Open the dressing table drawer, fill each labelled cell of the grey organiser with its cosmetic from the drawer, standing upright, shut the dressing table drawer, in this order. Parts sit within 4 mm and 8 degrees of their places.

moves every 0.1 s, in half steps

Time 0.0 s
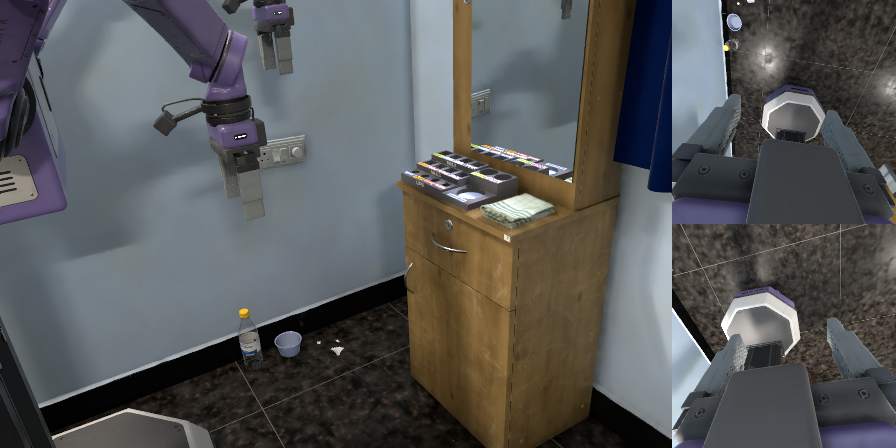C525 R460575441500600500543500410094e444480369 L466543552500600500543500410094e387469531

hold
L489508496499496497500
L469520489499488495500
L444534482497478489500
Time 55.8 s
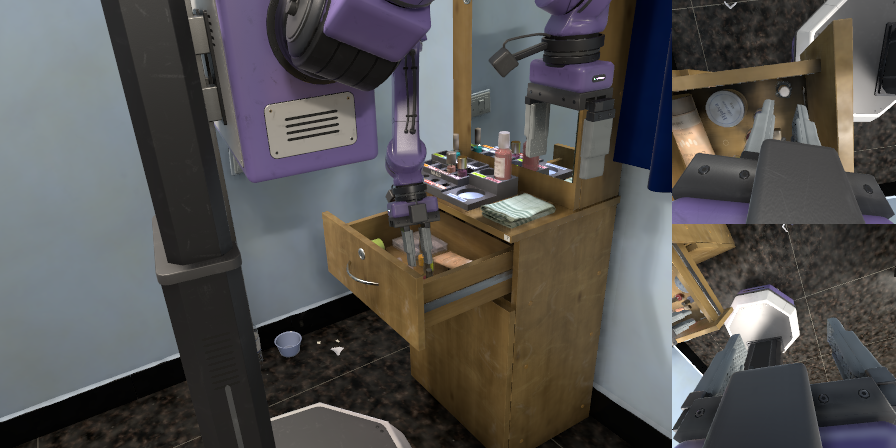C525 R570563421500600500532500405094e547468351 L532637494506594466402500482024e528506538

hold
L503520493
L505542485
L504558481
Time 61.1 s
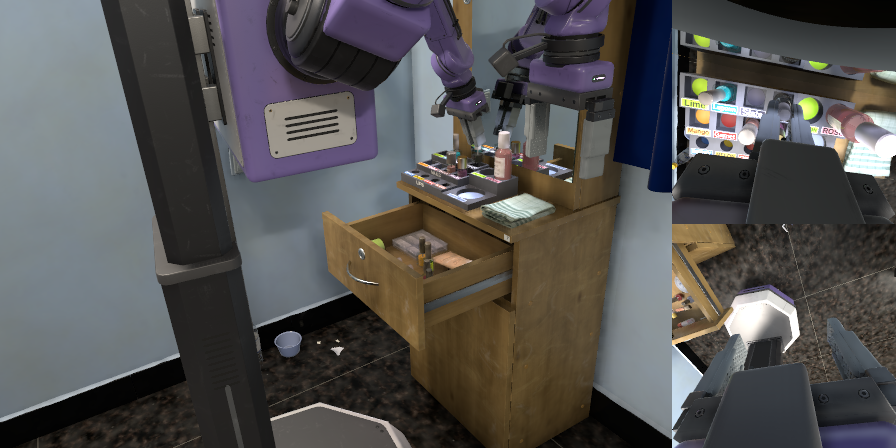C525 R570563421500600500532500405094e547468351 L579599568530594516546500411014e523478531

L500514500
L500514500
L501514502
L500512500
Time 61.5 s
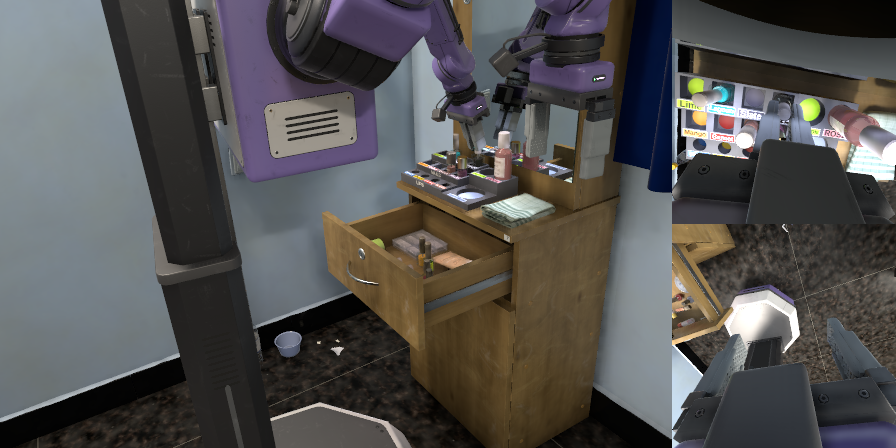C525 R570563421500600500532500405094e547468351 L579601568529594516546501411014e525480531

L500514500
L499514498
L500512500500500500510
hold
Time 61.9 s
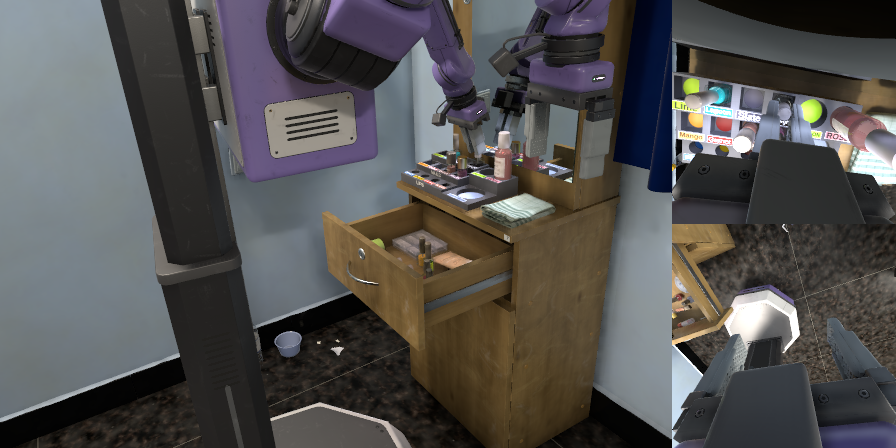C525 R570563421500600500532500405094e547468351 L579604568529594516546501411018e525482531

L500500500
hold
hold
hold
hold
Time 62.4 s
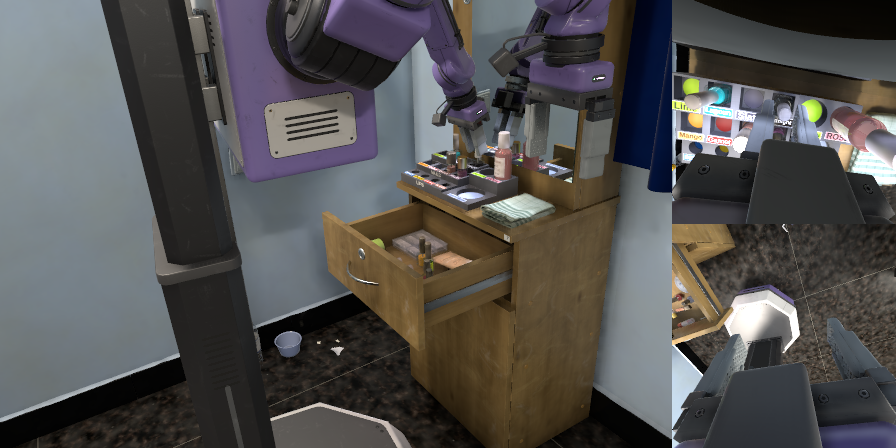C525 R570563421500600500532500405094e547468351 L579604568529594516546501411024e525482531

hold
L485486495
L466474489
L435478480
L410496475500500500476
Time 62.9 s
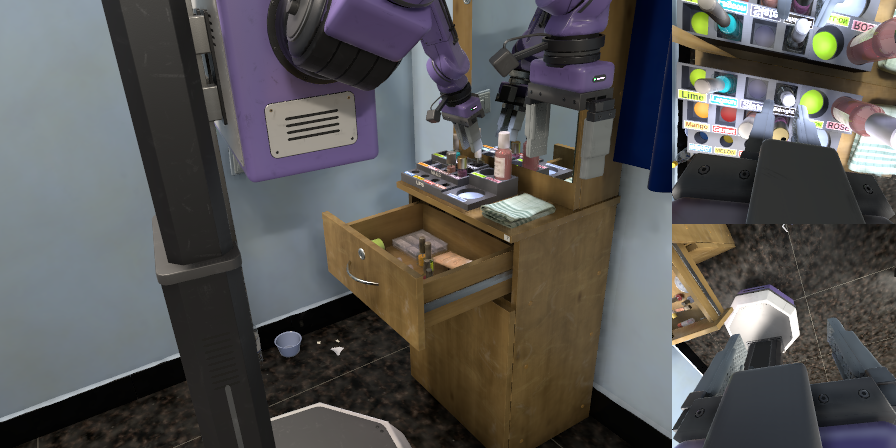C525 R571563421500600500532500405094e547468352 L574601566530594516546501411024e522477532

L393520474
L388536475
L385550474500500507500
L387558476500500512500
